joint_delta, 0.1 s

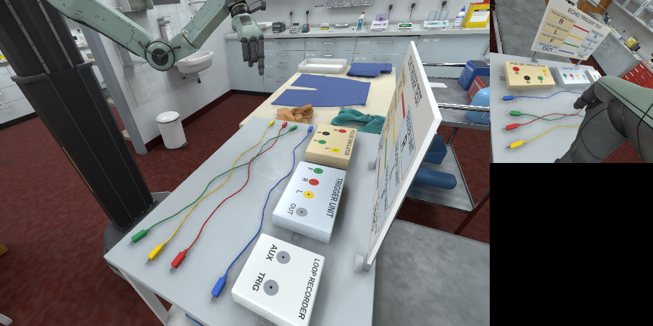R joints -39 41 85 -42 -115 65, 643 295 240, 3 1 -100, 67 -74 1, 81, tips 20 -13 147, 20 121 150, 8 53 90, -13 49 80. Torso joints 720. Base. Camera 1020 -459 433, -42 69 -59, 88 47 -8

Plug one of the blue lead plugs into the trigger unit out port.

R502502492503503502499t500500500i500504498m500500500r500500501 B533500500
